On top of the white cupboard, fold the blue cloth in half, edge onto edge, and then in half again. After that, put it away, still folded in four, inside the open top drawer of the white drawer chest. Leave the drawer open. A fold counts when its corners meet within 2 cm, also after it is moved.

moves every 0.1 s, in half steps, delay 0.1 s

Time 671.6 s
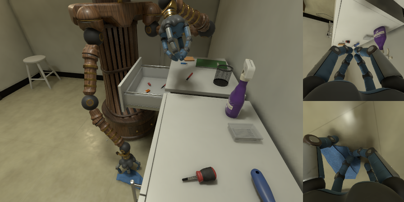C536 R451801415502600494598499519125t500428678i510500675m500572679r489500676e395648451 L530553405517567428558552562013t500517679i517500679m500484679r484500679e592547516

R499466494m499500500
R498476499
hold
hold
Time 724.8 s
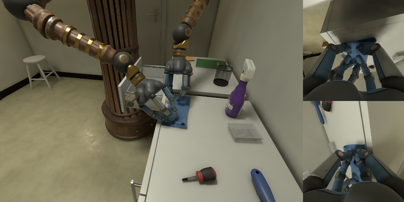C536 R519599359565564460499554584000t500493679i511500681m503511682r488497681e383506411 L528598391493588454592524531028t500524679i524500679m500476679r476500679e577477500

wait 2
Li504501502
hold
R500502503
R500498503 Lt500500499
R501494506
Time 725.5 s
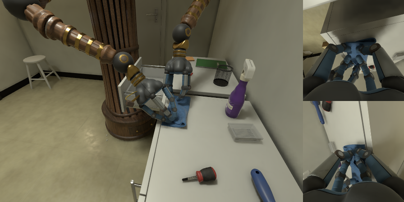C536 R519599359565564460499554584000t500493679i511500681m503511682r488497681e383506411 L529598392493588454592524531028t500524679i524500679m500476679r476500679e577477500

R499488507
R495484506497492498500
R489484504495482493500 Lt500500501i504502503
R486490502496476492500
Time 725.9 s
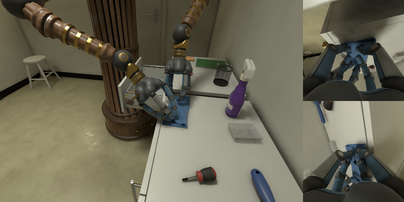C536 R519597360566563461497555583000t500493679i511500681m503511682r488497681e382504411 L529598392493588454592524531028t500524678i524500679m500476679r476500679e577477500

R486494502498474493500
R488496503499476494500 Li505501502
R490496503499480494500 L500500503
R495498503500488497500 L500496503i505501501
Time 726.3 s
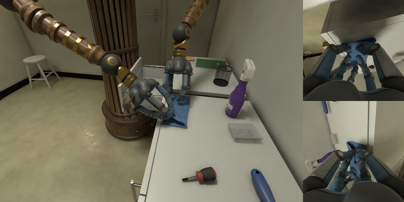C536 R516596360576559472485557580000t500493679i511500681m503511682r488497681e379498409 L529598392493588454592524531028t500523679i523500680m500476679r476500679e577477500

R498498503 L499492502
L499480502
L499468502498502499500
L501468496496508505500i499500500
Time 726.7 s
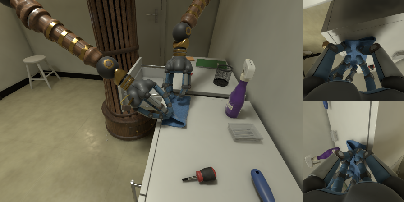C536 R515596360578558476481558580000t500493679i511500681m503511682r488497681e380496409 L529596391493588454592524531028t500523679i527501680m500476679r476500679e578476500

L503478487494516511500i497499499
L508488481492522514500
L507498478490524515500i498499499
L506500477489524517500
